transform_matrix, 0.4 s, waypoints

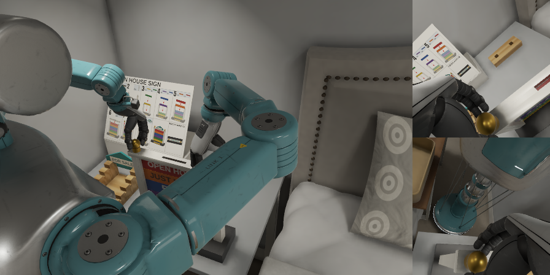R 473 -48 1075, 32 -13 -94, -87 36 -34, 38, tips 15 20 124, 24 73 125, 6 73 125. L 412 216 1075, -32 -10 -94, -90 -28 34, 38, tips 15 -20 124, 24 -73 125, 7 -73 125. Base. Camera -51 -478 1613, 63 55 -55, 63 -78 -6
right matrix: -0.380 -0.869 0.317 0.473 -0.925 0.358 -0.129 -0.048 -0.002 -0.342 -0.940 1.075; gripper: 0.038; thumb: 0.015 0.020 0.124; index: 0.024 0.073 0.125; middle: 0.006 0.073 0.125
left matrix: 0.301 -0.898 -0.322 0.412 -0.954 -0.283 -0.102 0.216 0.000 0.337 -0.941 1.075; gripper: 0.038; thumb: 0.015 -0.020 0.124; index: 0.024 -0.073 0.125; middle: 0.007 -0.073 0.125
base: 0.000 0.000 0.000

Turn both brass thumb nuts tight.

right matrix: 0.217 -0.918 0.333 0.474 -0.976 -0.205 0.070 -0.050 0.004 -0.340 -0.940 1.074; gripper: 0.039
left matrix: 0.794 -0.573 -0.205 0.412 -0.608 -0.746 -0.270 0.217 0.001 0.339 -0.941 1.075
